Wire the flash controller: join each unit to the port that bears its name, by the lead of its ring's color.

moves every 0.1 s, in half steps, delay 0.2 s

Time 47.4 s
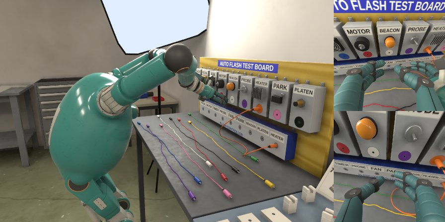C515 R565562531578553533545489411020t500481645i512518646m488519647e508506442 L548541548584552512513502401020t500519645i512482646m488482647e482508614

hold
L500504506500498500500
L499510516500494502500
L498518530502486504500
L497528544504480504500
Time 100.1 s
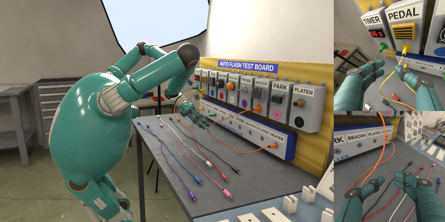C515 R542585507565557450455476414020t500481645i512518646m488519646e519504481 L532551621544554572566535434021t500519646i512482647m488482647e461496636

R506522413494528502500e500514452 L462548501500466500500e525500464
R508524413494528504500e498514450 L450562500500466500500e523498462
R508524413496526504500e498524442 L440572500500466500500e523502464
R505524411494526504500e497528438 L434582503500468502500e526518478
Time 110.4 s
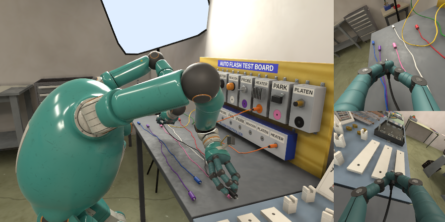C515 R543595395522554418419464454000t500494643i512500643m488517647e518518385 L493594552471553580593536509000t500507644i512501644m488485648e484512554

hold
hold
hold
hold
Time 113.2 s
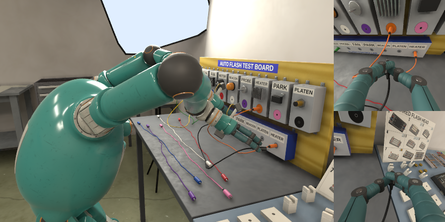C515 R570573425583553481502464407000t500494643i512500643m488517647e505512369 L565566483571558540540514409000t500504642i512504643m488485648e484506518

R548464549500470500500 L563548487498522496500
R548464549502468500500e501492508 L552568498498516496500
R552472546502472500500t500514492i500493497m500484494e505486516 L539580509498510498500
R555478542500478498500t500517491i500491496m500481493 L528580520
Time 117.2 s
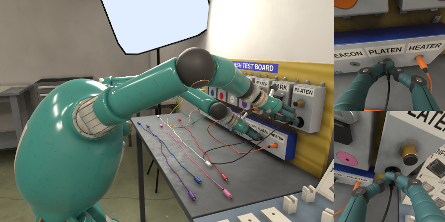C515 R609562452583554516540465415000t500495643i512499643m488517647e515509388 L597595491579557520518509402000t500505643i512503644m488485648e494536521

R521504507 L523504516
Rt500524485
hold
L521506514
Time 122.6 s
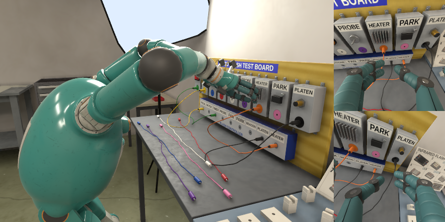C515 R571542452583554513536465414020t500481646i512518646m488518647e495509374 L564544486578557524522510403021t500519645i512482647m488482647e476497533

R486530503500526500500 L450536582504474504500
R484530503498526500500 L448536586504472506500
R484530503498528500500 L448536586504472506500e488488533
R486532503500528500500 L448538586504472506500e490492531
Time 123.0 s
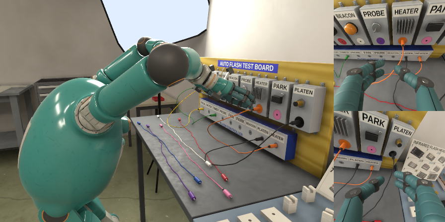C515 R568548452584554500522465409020t500481646i512518646m488518647e499507380 L554551502572559538537513408021t500519645i512482647m488482647e474495541

R486532503500528500500 L450536584504470506500e492496531
R486532503500528500500 L450538584502470506500e494500533
R486532503500528500500 L450536586504470504500
R486532503498528500500 L448538586504472506500
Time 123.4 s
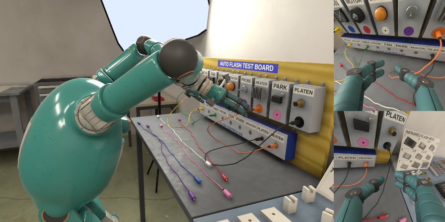C515 R565554452582554482503465406020t500481646i512518646m488518647e506504391 L543559521560560553555517419021t500519645i512482647m488482647e472493548

R486530503498528500500e522496559 L450538584504472506500
R486532503500528500500 L450538586504470506500
R486530503500528500500 L450536586504470506500
R488532503500528500500 L450536586502472504500e493508537
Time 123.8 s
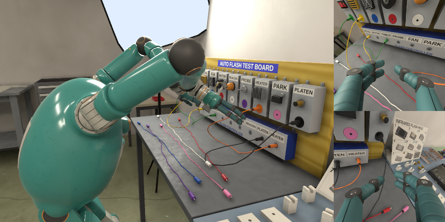C515 R562561452577554465483464408020t500481646i512518646m488518647e511503403 L531567540545560566571522433021t500519645i512482647m488482647e471494557

R488532503500528500500e514502557 L450538586502472504500
R486532503500530500500e508496560 L450536586504472506500
R486530503500530500500e510504555 L448538586504472506500
R488530503500528500500e508506554 L448538586504472504500
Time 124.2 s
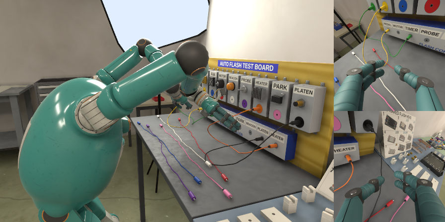C515 R559568452568554449464465414020t500481646i512518646m488518647e515504415 L520575560528559576583525450021t500519645i512482647m488482647e470496565

R488532503500528500500e506504550 L452536586504472504500
R486534503500528500500e509516545 L452540588502472506500
R488530503500528500500e511520535 L454538588502474504500
R488532501500528500500e507516540 L458542587504474504500
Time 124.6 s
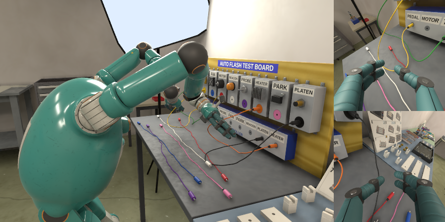C515 R556576453555553435445464424020t500481646i512518646m488518647e517505427 L508584579509557582590530469021t500519645i512482647m488482647e468500575

R488530501500526500500e501510542 L468540587504474504500e488540551
R488532503500526500500e505516538 L478544586504476504500e488556555
R488530503500526500500 L500542580502480504500
R488532501500526500500 L523538570502484504500e510554523
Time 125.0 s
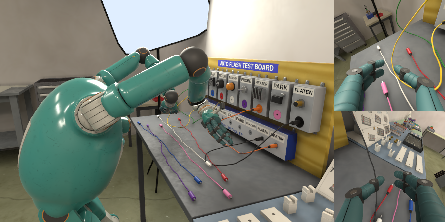C515 R553582453540553425431464437020t500481646i512518646m488518647e519509435 L499592598490555583594533489021t500519645i512482647m488482647e465507586

R490532499500526500500 L548530557502490502500e519552513
R490532499500524500500e507518510 L563526543502496500500e528548496
R490532497500520500500e509532513 L570518531500498500500e533538482
R494530496500516500500 L572508519
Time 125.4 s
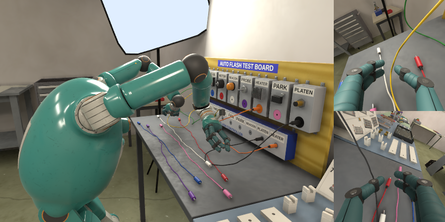C515 R550589453524553419419465453020t500481646i512518646m488518647e521515441 L503600614478553582593536502021t500519645i512482647m488482647e466519592

R497536490500512500500 L558506504
R499532488500508500500 L542502493
R501526488 L523496486
R501522490 L511496485
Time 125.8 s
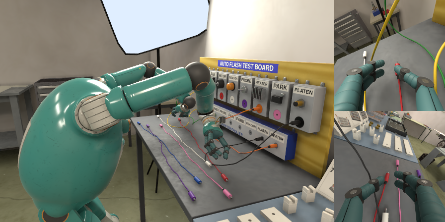C515 R548596452514553416414465463020t500481646i512518646m488518647e523521443 L517603619477553581593536503021t500519645i512482647m488482647e473527587

R501516492 L503496486
R502508496 L501498490
hold
R500502500
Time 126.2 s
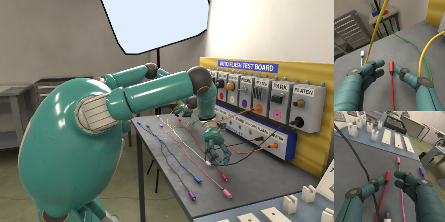C515 R548601449512553416413464465020t500481646i512518646m488518647e524524442 L520603616477553582593536503021t500519645i512482647m488482647e475528585

L498500500
hold
hold
R502502494 L498502506500506500500
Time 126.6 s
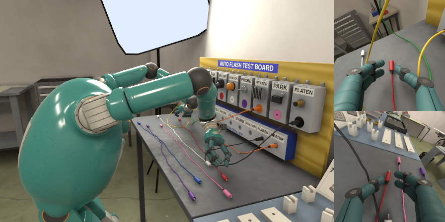C515 R548602449512553416413464465020t500481646i512518646m488518647e524524442 L520603615478553582593536502021t500519645i512482647m488482647e475527585

R503508486500502500500 L497508514500510500500
R504516478500504500500 L493514521500516500500e480500526
R506522473500506500500 L492520525500520500500e475510536
R505524480 L495524518500514500500
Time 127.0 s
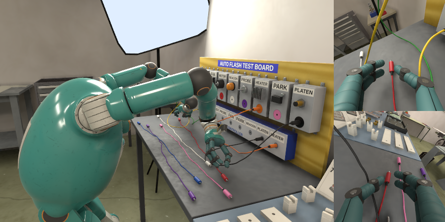C515 R549603448512553416413464465020t500481646i512518646m488518647e524525441 L520603617481553583593536499021t500519645i512482647m488482647e474527586

R501524488 L499526510500508500500
R502520496 L500520504
R500514498 L500512502
R500506500 L500506500
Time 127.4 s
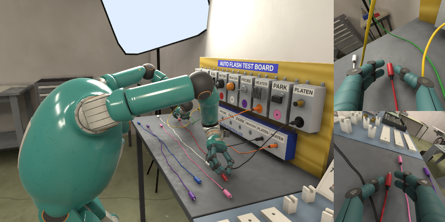C515 R549608443510553416412464468020t500481646i512518646m488518647e525528439 L519608620490553584593536489021t500519645i512482647m488482647e471529591

hold
Rt500499500
hold
Rt500504500i500496500m500496500 Lt500496500i500504500m500504500
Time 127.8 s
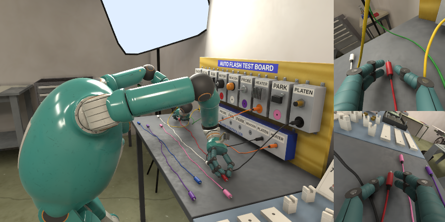C515 R550609443510553416412465467020t500481645i512518646m488518647e525529439 L519610621490553584593536488021t500519645i512482647m488482647e471530591

R500504500m500495500 L500502498t500495500i500505500m500505500
R500506500t500505500i500496500m500495500 L500504498502498498500i500505500m500505500
R500506500t500505500i500495500m500495500 L502506498t500495500i500505500m500505500
R498508500t500504500m500495500 L502506500t500495500i500505500m500505500
R498510500t500499500i500495500m500499500 L500506500i500505500m500501500
R498510500i500495500m500500499 L498508500t500501500i500506500
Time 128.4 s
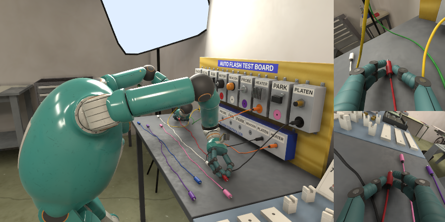C515 R550610443510553416412465467010t500486645i512514646m488514647e525529439 L519611620490553584593535490011t500514645i512487647m488486647e472531590

Ri500495500 Li500506500
R498510500i500495500 L498508502498500502500i500506500
Ri500495500 Li500506499
Ri500495500 Lt500501500i500501499m500503499
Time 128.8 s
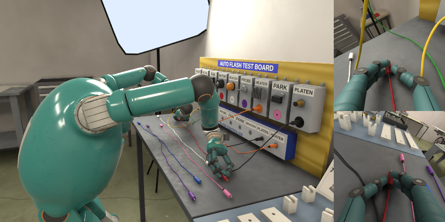C515 R550610443510553416412465468007t500488644i512508647m488515647e526530440 L520611620490552585593535490006t500512645i512493647m488485648e472532590

Ri500495500m500499500 Lt500489495i500509495m500512495
Rt500502499i500496498m500495498 Lt500478488i500516490m500521490
Rt500515493i500488493m500485494 Lt500470482i500522487m500528486
Rt500525486i500481488m500476489 Lt500473483i500518489
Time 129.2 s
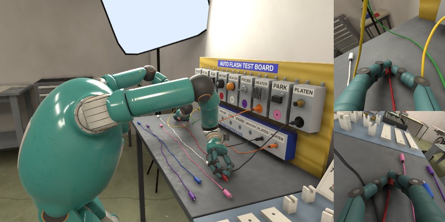C515 R550610443510553416412465468004t500488644i512503647m488515647e526530440 L520611620490552585593535490002t500511644i512498645m488485647e472532590

Rt500527483i500480487m500474487
Rt500525485i500483489
hold
hold
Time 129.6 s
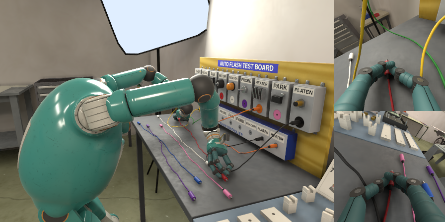C515 R550611443510553415412464468000t500493642i512497643m488515646e526530440 L520611620490552585593536489000t500507643i512504642m488485647e472532590

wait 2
R498504500 L498504500
R498500502 L498498500
R498492502 L498490498
R498480502 L500478498t500477486i500514492m500526488
R498470506500502500500t500519489i500488493m500478490 L502470494t500482490i500509495m500522491
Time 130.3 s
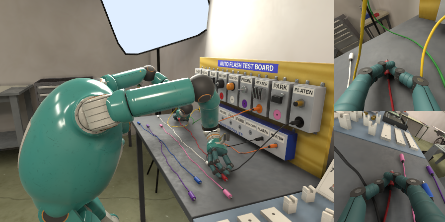C515 R550610443510553416413464467000t500493642i512496643m488515646e526530440 L519611620490553584593536489000t500507643i512504642m488485647e472531591

R499466510t500514493i500492496m500482493 L501466488t500487494i500505497m500517493
R499472508t500508497i500497499m500487496 L501474488t500490495i500503498m500515494
R498482506i500496498 L499482492t500490495
R500492504m500486495 L500492496
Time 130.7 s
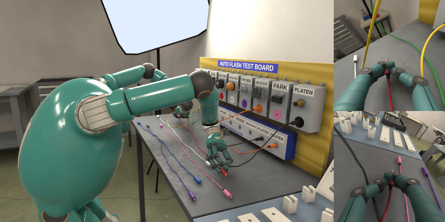C515 R549605445509553416412464468000t500493642i512497643m488515646e525526439 L519605619490553584593535489000t500507643i512503643m488485647e471528591

L500498500
hold
hold
hold
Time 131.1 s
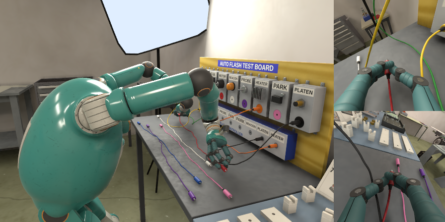C515 R549602446509553416412464468000t500491643i512497644m488515647e524525439 L520602618490553584593535489000t500508643i512502643m488485647e470526591

hold
R500502500
L500502498
hold
L500502500
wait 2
R500494504502496500500 L501500492
R499486510504494498500 L501500484
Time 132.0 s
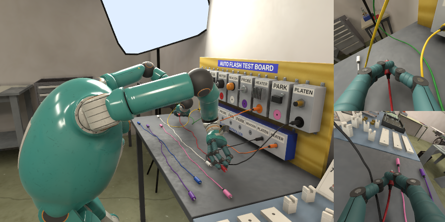C515 R549602446509553416412464468000t500491643i512497644m488515647e524525439 L519603618490553584593535489000t500508643i512502643m488485647e470526591

R498476524506488498500 L502498476500502500500
R499468538506482496500 L504498470500506500500
R498460556510478493500e484462523 L506496467500510500500
R497458568512474493500 L508494469500516500500
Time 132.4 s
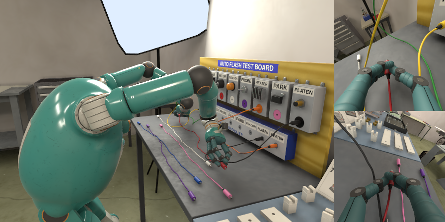C515 R549599448514555418414466463000t500491643i512497644m488515647e524522439 L520603615490553584593535489000t500508643i512502643m488485647e471526590

R496462579512470493500 L510490477500522500500
R496468585514470493500 L511486487500524500500
R497472588514470493500 L512486495500526500500
R497472588514468493500 L514488497500530500500
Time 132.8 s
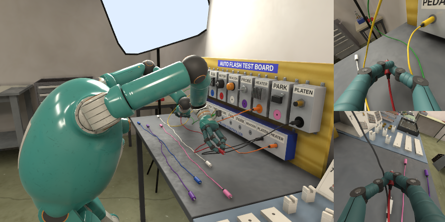C515 R549591463532560427421474444000t500491643i512497644m488515647e520514444 L522601608500553585591535478000t500508643i512502643m488485647e471524589

R497472588514468493500 L512488497500530502500
R496474587513468491500 L512486497500530502500e472492526
R498474586515466491500 L512486497498530500500e468498530
R498474588516466493500 L512488497498530500500
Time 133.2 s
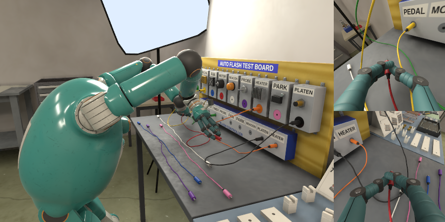C515 R548585483551564443436484425000t500491643i512497644m488515647e516510451 L525598607518553583584536459000t500508643i512502643m488485647e467520592

R498472588516466493500 L514486497500530500500
R498474586513466491500 L512488497500530500500
R498472584515466491500 L514486497500530500500
R498474586515466491500e485486513 L514486497500530500500
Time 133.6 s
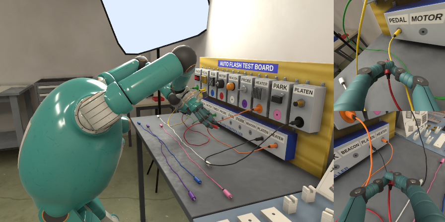C515 R548579502567566465456497410000t500491643i512497644m488515647e512507456 L528595606536554576572536441000t500508643i512502643m488485647e460518597

R498474586515466491500 L512486497500530500500
R498474586513466491500 L512486499500530500500e454504531
R498474586513466491500t500511495i500494497 L514486499500530500500e454510531
R500474586516466493500 L514488499500530500500e460502523
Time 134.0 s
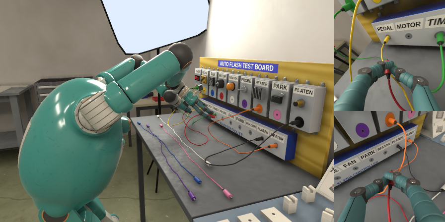C515 R548573522577563491481510402000t500491643i512497644m488515647e509504460 L531592605552554566557536426000t500508643i512502643m488485647e452516602

R500474586516466493500t500512494i500493496m500485494 L514486497498530500500e463498517
R500472586515468491500t500515493i500491495m500482493 L514486497498530500500e459508521
R500476586513468491500t500518490i500488493m500479491 L516492499500528500500e465516521
R502476586514468493500t500521488i500486492m500477490 L518494503500524500500e473514516
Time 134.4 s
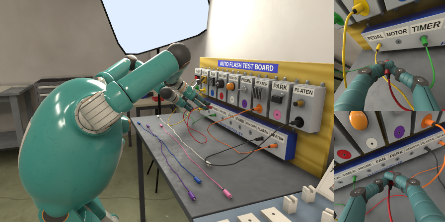C515 R548567542579558518507520402000t500492643i512497644m488515647e508505462 L535589604566554552539535415000t500508643i512502643m488485647e443517607

R508478582514470493500t500523486i500484490m500474488 L529502506500520500500e492510507
R516482575512474493500t500525484i500483489m500472486 L537514509500516500500
R529492566510480495500 L545526511500510500500
R542500555506486496500 L547530515
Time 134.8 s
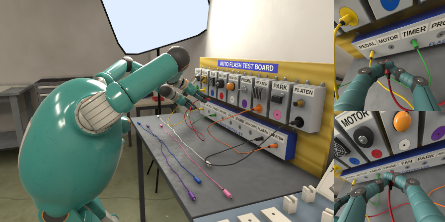C515 R548562561576551541530529409000t500493643i512496643m488515647e508508466 L540588605574554539522535409000t500508643i512502643m488485647e438519611

R551506538504492498500 L543528515500502500500
R552508524502496500500 L537520511
R541508515502498500500t500522486i500485490m500473487 L529512508
R527504510t500517491i500489494m500477490 L521506507
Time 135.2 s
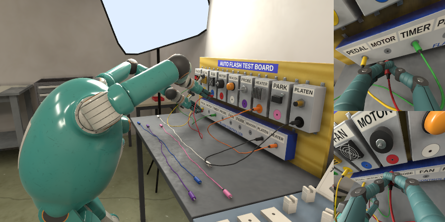C515 R557561574572547552541532414000t500493643i512495643m488515647e509515471 L549594607576554536518535408000t500508643i512502643m488485647e445523609

R516504505t500511495i500494497m500482493 L512502503
R510502503t500509496i500496498m500485494 L506502504
hold
L500500500
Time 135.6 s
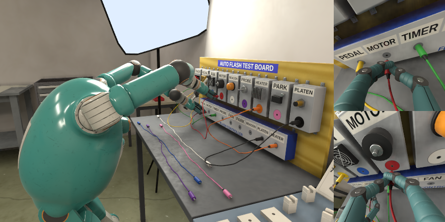C515 R563562577571546553542532415000t500493643i512496644m488515647e509520473 L554596609576554536518535408000t500508643i512502643m488485647e449525608

hold
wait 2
R502498500500502498500 L502500502
R506496502 L506498504498500502500e510492493
R506498504 L510498503
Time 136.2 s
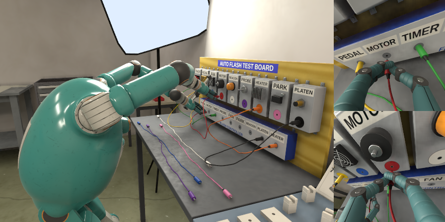C515 R564562577572546553542532415000t500492644i512497644m488515647e509520474 L555596609576554536518535408000t500508643i512502643m488485647e449525607

R506500504500502500500 L510498501
R508502503 L508502501
R508500501 L508500503
R510500501 L510500503
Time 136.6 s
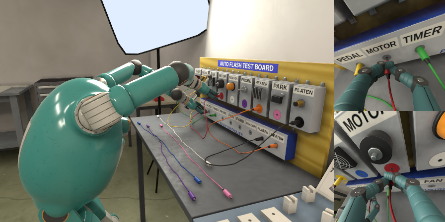C515 R566562577573545552541532414000t500492644i512497644m488515647e508521475 L557596609576555535517535408000t500508643i512502643m488485647e451524606

R514500503 L512500503
R512502503 L512500503
R514502501t500513493i500492495m500482492 L512500505t500486493i500507496m500518493
R518502501t500517492i500490494m500480492 L512500505t500483491i500510495m500520492
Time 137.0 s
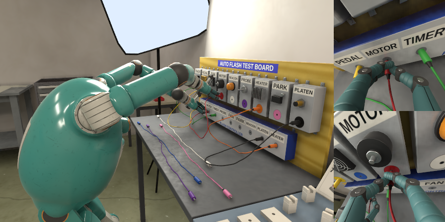C515 R567562578572546552541532415000t500492643i512497644m488515647e508522476 L558596610576555535517535408000t500508643i512502643m488485647e452524606

R520502501t500519489i500487492m500478490 L516500505t500480489i500512493m500522490
R524502500t500522487i500486491m500475489 L521500507t500478487i500514492m500525488
R530502502t500524485i500484489m500473487 L525502508t500476485i500515491m500527487
R532504502t500525485i500483489m500472486 L523504508t500474484i500516490m500528486
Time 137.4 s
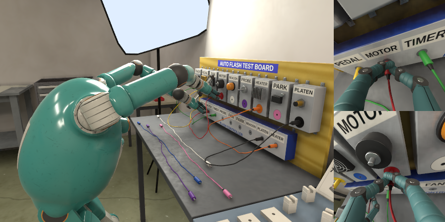C515 R568562578572546552541532415000t500493643i512496643m488515647e508523476 L559595610575555535517535408000t500507643i512503643m488485647e453525605

R530506502 L523502508t500475484
hold
L523502508
hold
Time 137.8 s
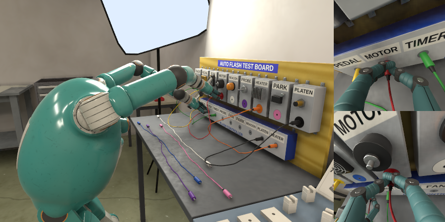C515 R569562579572546552541532415000t500493642i512494643m488514646e508525477 L560596610575556535517535408000t500507642i512505642m488485647e454525604

hold
hold
hold
R514502499500500498500t500513493i500492495m500485494 L510500505t500487494i500508496m500515495
R504500500500500500500t500501500i500499500m500499500 L500500502500500500500t500501500i500501500m500501500
